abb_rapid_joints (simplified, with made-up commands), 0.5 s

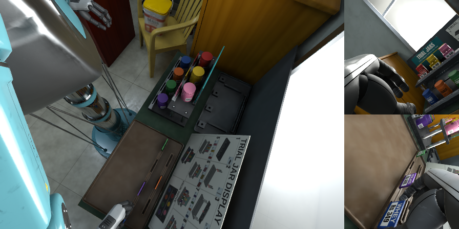R joints -34 48 -75 39 -106 -67 160, -100 -525 893, 15 -30 -94, 90 43 0, 34, tips 15 12 124, 15 80 125, 6 43 74. L joints -26 50 -33 111 2 19 18, 246 141 1079, 42 -52 -75, -48 57 -67, 22, tips 15 -28 125, 21 -65 125, 4 -65 126. Torso joints 609. Base. Camera 85 -481 1578, 27 24 -93, 79 -61 7
T_ROB_R: MoveAbsJ [-34.4,48.2,-74.5,38.9,-105.9,-66.9,159.5], v10, fine, tool0;
T_ROB_R: g_MoveTo 34.1;
T_ROB_R: Set_thumb [15.2,12.4,124.3];
T_ROB_R: Set_index [14.9,79.8,125.4];
T_ROB_R: Set_middle [6.3,43.3,74.1];
T_ROB_L: MoveAbsJ [-26.1,50.0,-33.1,111.0,2.0,19.3,18.2], v10, fine, tool0;
T_ROB_L: g_MoveTo 21.7;
T_ROB_L: Set_thumb [14.8,-28.2,124.7];
T_ROB_L: Set_index [20.9,-65.0,125.5];
T_ROB_L: Set_middle [4.0,-64.9,125.7];
Set_torso [609.0];
Set_base [0.0,0.0,0.0];

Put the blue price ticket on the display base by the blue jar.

T_ROB_R: MoveAbsJ [-35.2,49.6,-74.2,41.6,-105.3,-66.8,158.3], v30, fine, tool0;
T_ROB_R: g_MoveTo 18.1;
T_ROB_R: Set_thumb [15.1,18.7,123.5];
T_ROB_R: Set_index [15.3,73.3,125.0];
T_ROB_R: Set_middle [6.3,43.4,69.1];
T_ROB_L: Set_thumb [14.9,-28.6,124.7];
T_ROB_L: Set_index [20.8,-64.2,125.5];
